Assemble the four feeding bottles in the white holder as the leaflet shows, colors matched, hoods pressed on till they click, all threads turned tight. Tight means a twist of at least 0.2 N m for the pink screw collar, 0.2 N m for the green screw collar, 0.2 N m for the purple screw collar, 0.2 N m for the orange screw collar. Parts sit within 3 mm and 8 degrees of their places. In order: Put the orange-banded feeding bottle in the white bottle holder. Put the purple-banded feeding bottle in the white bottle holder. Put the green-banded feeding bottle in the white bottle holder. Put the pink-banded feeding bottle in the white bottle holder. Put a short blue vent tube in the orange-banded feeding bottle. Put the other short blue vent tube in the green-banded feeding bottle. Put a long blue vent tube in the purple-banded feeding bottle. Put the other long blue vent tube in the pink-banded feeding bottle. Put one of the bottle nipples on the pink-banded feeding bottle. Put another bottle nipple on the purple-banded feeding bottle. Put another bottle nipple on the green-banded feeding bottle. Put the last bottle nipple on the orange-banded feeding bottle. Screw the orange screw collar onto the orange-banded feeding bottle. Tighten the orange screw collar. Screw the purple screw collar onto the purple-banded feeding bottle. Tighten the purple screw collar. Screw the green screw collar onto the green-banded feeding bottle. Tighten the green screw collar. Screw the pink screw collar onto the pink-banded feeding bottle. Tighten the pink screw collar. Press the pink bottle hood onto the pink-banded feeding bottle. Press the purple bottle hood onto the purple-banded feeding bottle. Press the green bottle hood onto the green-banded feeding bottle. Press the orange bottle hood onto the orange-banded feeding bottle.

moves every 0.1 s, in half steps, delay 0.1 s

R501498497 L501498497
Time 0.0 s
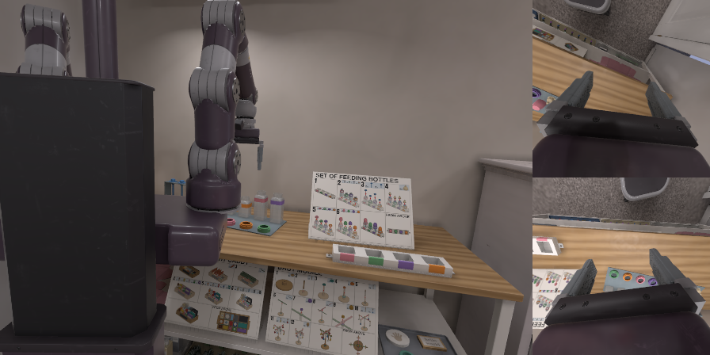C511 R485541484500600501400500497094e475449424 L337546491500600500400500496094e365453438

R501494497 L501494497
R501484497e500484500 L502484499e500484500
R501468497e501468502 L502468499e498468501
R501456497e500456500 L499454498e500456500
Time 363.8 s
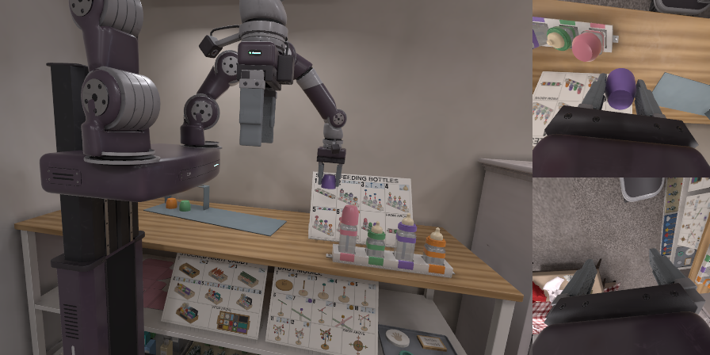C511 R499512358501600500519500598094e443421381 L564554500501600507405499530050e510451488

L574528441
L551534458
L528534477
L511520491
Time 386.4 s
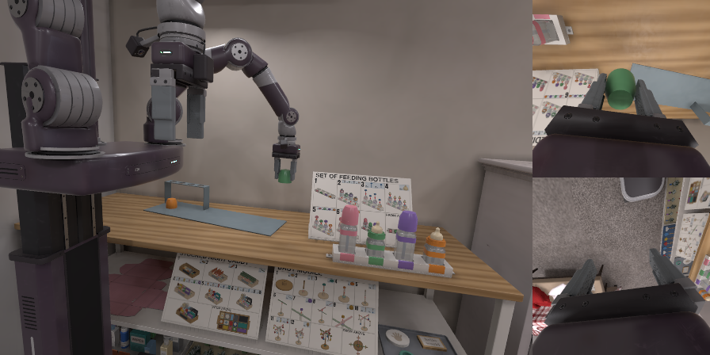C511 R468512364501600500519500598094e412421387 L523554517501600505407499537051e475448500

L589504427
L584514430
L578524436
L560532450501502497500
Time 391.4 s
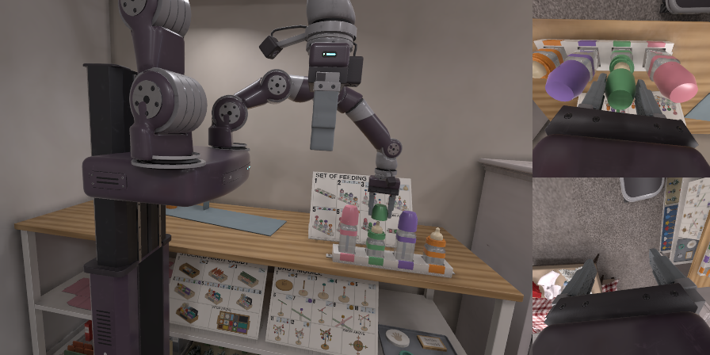C511 R522512354501600500518500598094e466421377 L604577485501600506407499537051e548476478

L497530499
L497522499
L498512501
hold
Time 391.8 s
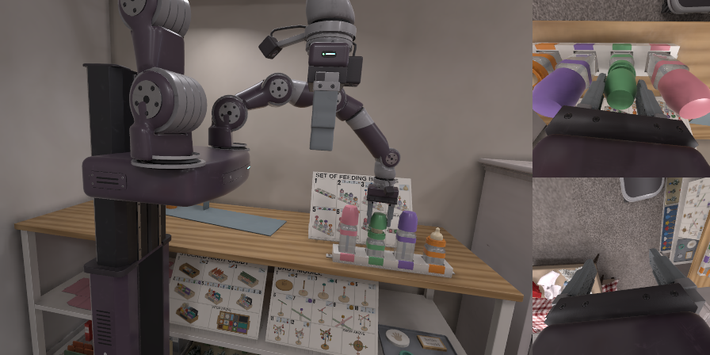C511 R522512354501600500518500598094e466421377 L604584484502600506407500538053e549482478

hold
hold
hold
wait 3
L496502498
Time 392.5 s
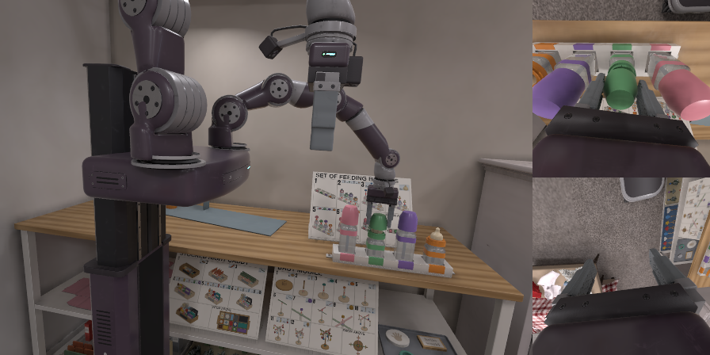C511 R522512354501600500518500598094e466421377 L604584485502600506407500538056e549482478

L493508497
L493514497
L496516498
L497518499
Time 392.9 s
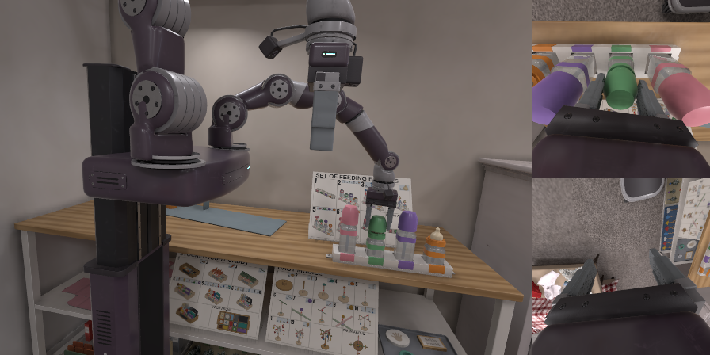C511 R522512354501600500518500598094e466421377 L603586484502600506407500538056e549483478

L497516499
L498508501
hold
hold
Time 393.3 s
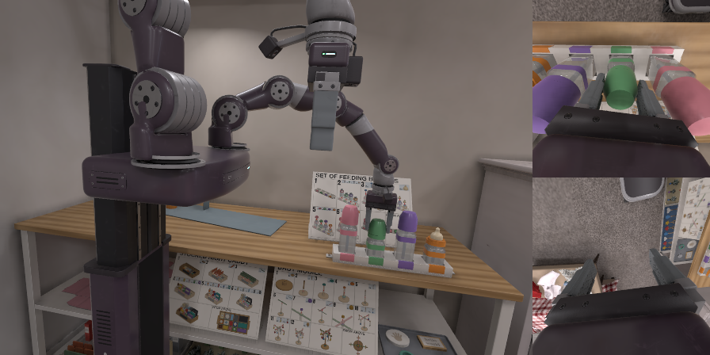C511 R522512354501600500518500598094e466421377 L603589484502600506407500538056e550486478

hold
L497506499
L497512499
L497518499
L497522499
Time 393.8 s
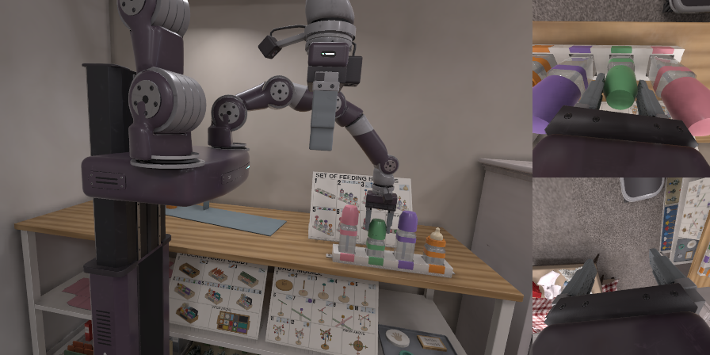C511 R522512354501600500518500598094e466421377 L603589484502600506407500538056e550486478

L496524500
L497520499
L496512500
L496502500
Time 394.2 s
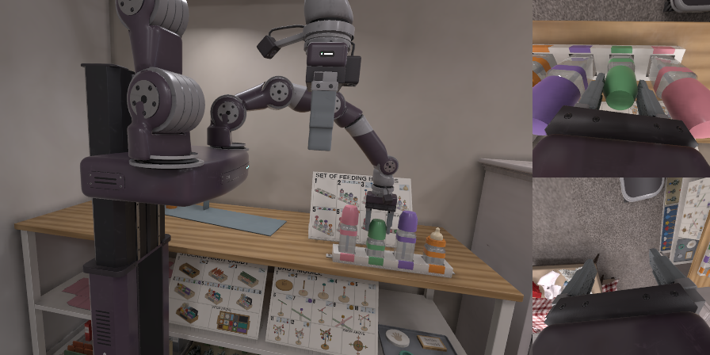C511 R521512354501600500518500598094e466421377 L603589484503600507407500538056e550487478

L497492499
L497486499
L497482499
L496486500
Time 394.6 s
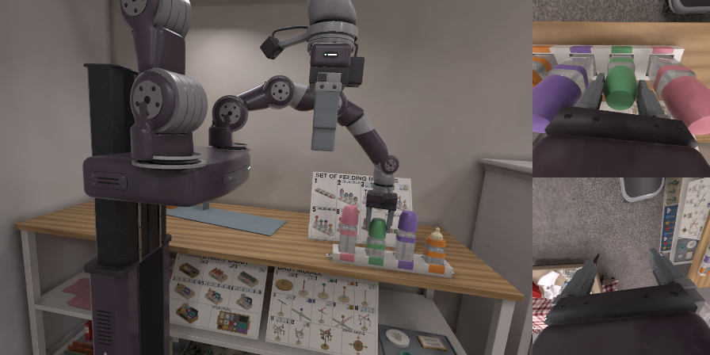C511 R522512354500600500518500598094e466421377 L604588484502600506407500538056e550485478

hold
hold
hold
hold
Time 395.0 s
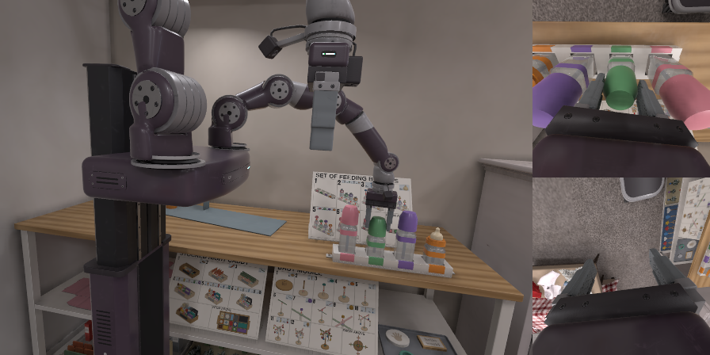C511 R522512354501600500518500598094e466421377 L603587484502600506407500538056e549484478

hold
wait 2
L497504499
L500510500
L500512500
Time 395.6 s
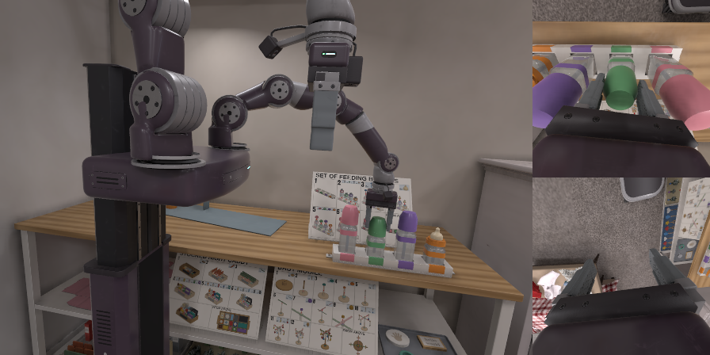C511 R522512354501600500518500598094e466421377 L603588484502600506407500538056e550485478

L498508501
L497504499
hold
hold
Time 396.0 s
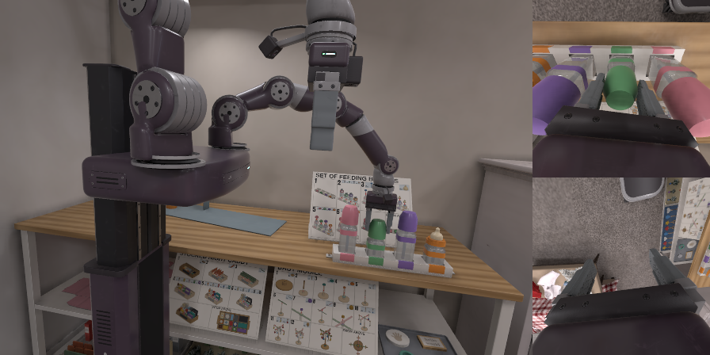C511 R522512354501600500518500598094e466421377 L603589484502600506407500538056e550486478

hold
L498502501500500500516
hold
hold
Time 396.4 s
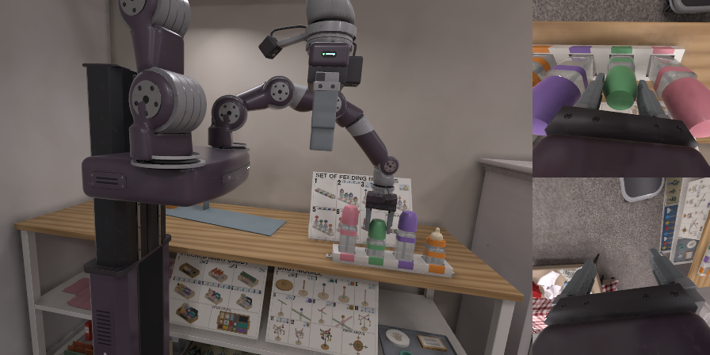C511 R522512354501600500518500598094e466421377 L603590484502600506407500538071e550487478

hold
L497480499
L497450499
L496420500
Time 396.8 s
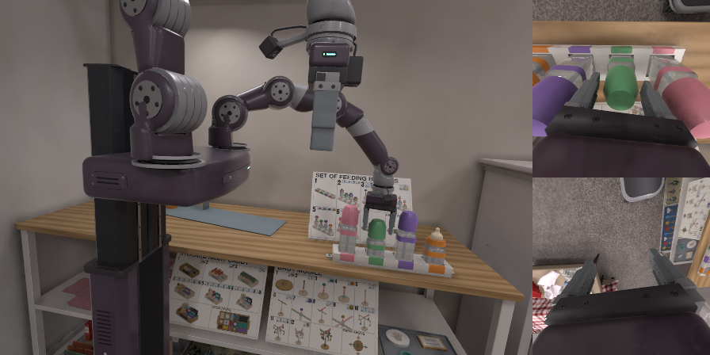C511 R522512354501600500518500598094e466421377 L603589484502600506407500538072e550486478

L490402506
L477400519
L458408535
L441422549499500503500
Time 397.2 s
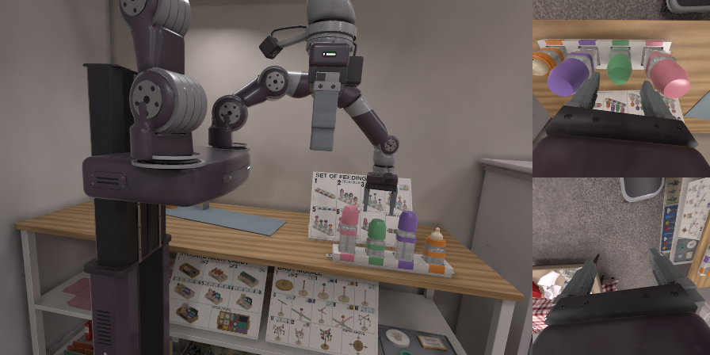C511 R522512354500600500518500598094e466421377 L602571486503600506407501538072e545470479

L429438561
L422452568
L419464570499500503500
L417472571
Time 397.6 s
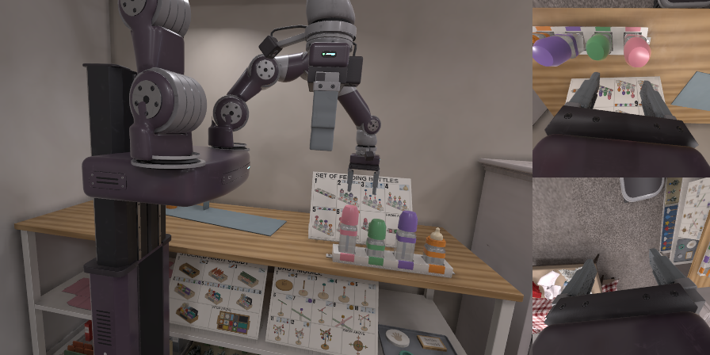C511 R522512354500600500518500598094e466421377 L588557498503600505407501538072e535454485

L415478572
L414484573
L412488574499500503500
L413492576
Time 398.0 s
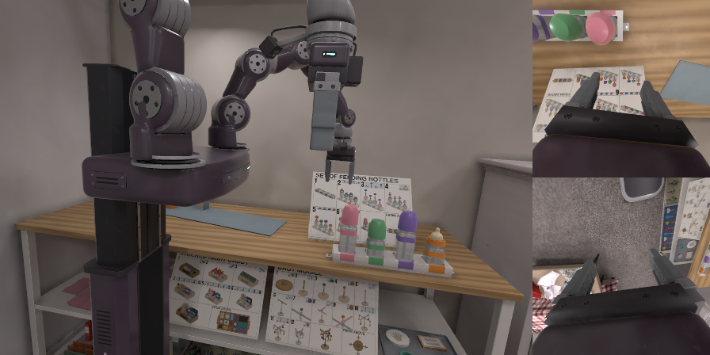C511 R522512354500600500518500598094e466421377 L571553512503600505407501538072e524446492

L412496574
L414498573
L414500573500500500500
L414504573
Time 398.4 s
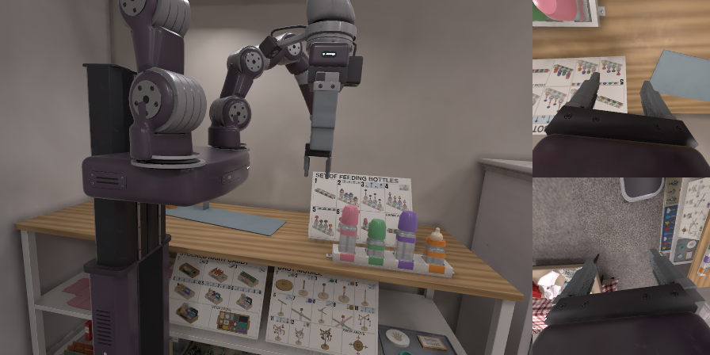C511 R522512354501600500518500598094e466421377 L553552528503600504407501538072e514442500

L415504575
L415508575
L415510575
L414512573
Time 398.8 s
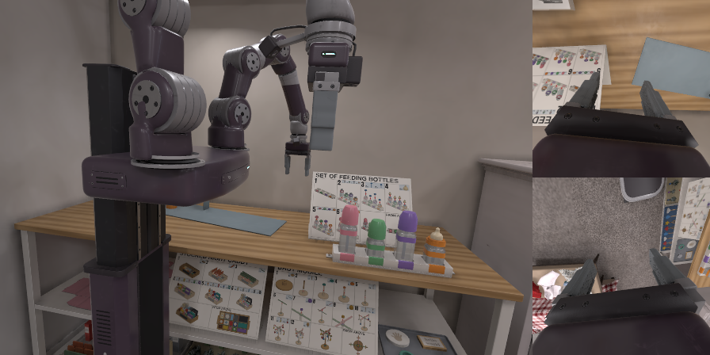C511 R522512354501600500518500598094e466421377 L535553543504600503408502538072e505441509

L415512572503500501500
L415514572
L415518572
L416520574504500502500
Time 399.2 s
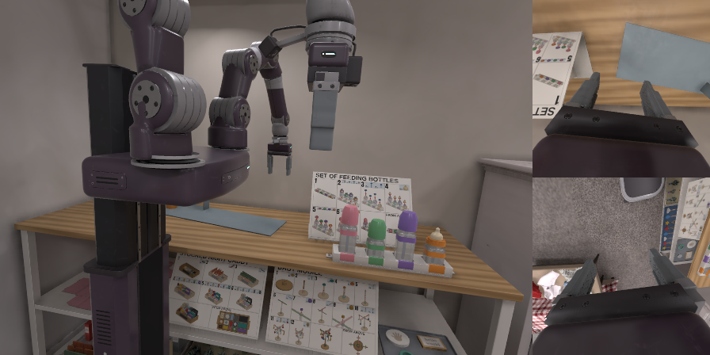C511 R522512354501600500518500598094e466421377 L520556556504600504408502538072e496444518

L416522574
L415524572
L415526572
L417528571
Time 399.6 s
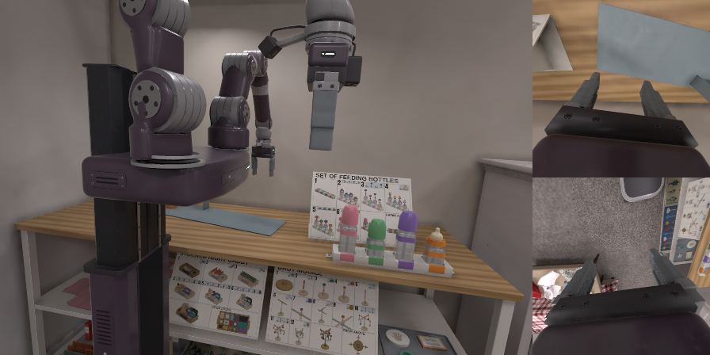C511 R522512354501600500518500598094e466421377 L501561573504600504408502538072e487450528

L419530570504500502500
L420536569
L422542568
R501500497 L426548563
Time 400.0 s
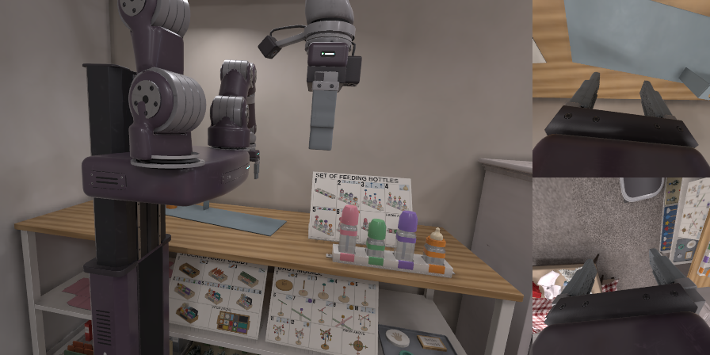C511 R522512354501600500518500598094e466421377 L484568588503600505408501538072e478460538

L433552556
L450552541
L470546524
L488532510
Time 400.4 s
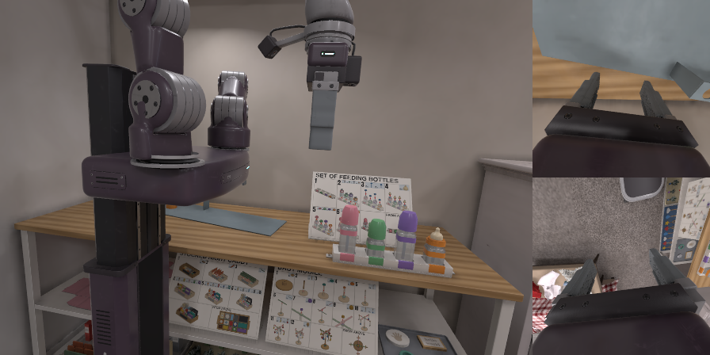C511 R522512354501600500518500598094e466421377 L471577598503600505408501538072e470474545

L495514503
L498502501503502501500
L499498498
L501498497
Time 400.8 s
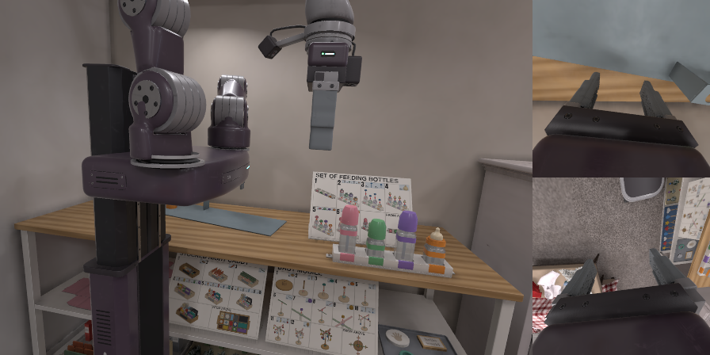C511 R522512354501600500518500598094e466421377 L468583601503600506408500539072e469478547

B498500500
B491500500
B481500500
B470501500
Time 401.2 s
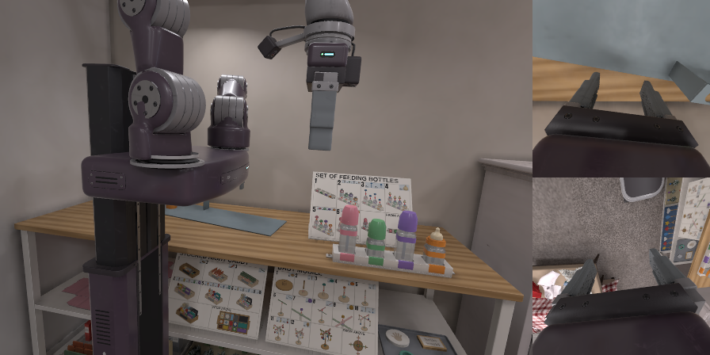C511 R522512354501600500518500598094e465421377 L468583601503600506408500539072e468478547

B461501500
B452501500
B445501500
B440501501
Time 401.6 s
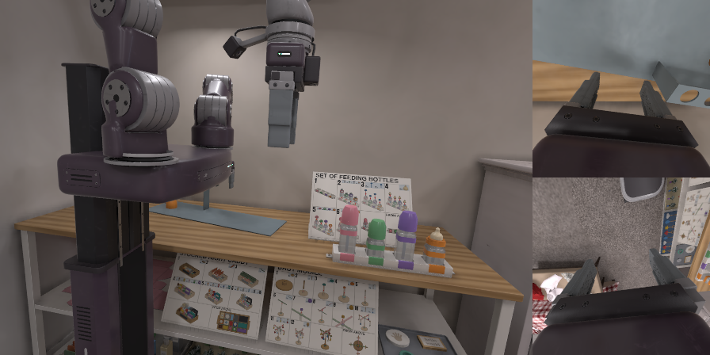C511 R505512358501600500518500598094e449421380 L452583604503600506408500539072e453478550

B437501501
B434501500
B433501500
B434501501
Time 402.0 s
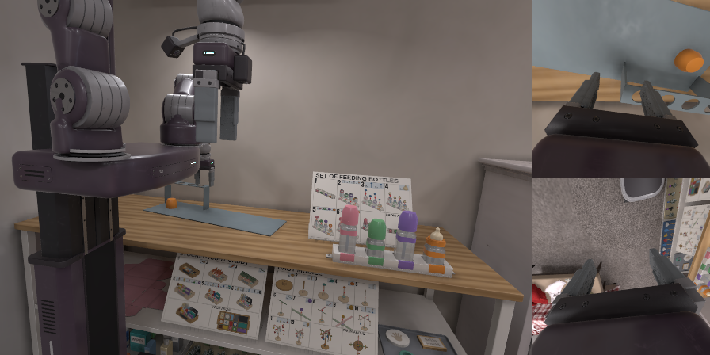C511 R480512363501600500518500598094e424421385 L426583609503600506408500539072e427478555

B438501501
B442501500
B448501500
B456501500
